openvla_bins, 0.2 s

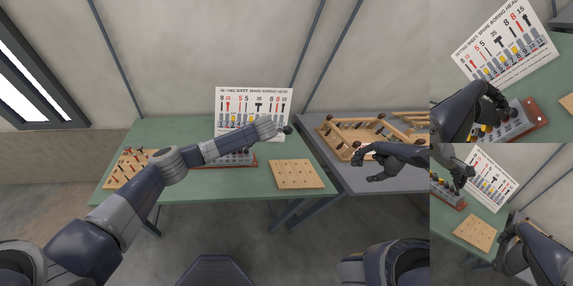R 440 80 421, -1 69 72, 0 -72 69, 36, tips 15 21 125, 24 72 126, 7 72 125, -10 40 66, -21 40 59. L 158 4 668, 0 65 76, 5 76 -65, 1, tips 16 -38 124, 24 -52 125, 6 -56 125, -10 -42 59, -21 -41 54. Base. Head 0 46. Camera 616, 0 -70 -72

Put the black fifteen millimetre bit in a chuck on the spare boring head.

128 128 128 128 128 128 95 128 128 128 128 128 128 128 128 128 128 128 128 128 128 128 128 128 128 128 128 128 16 127 131 128 129 125 128 128 125 128 128 128 128 128 128 128 128 128 128 128 128
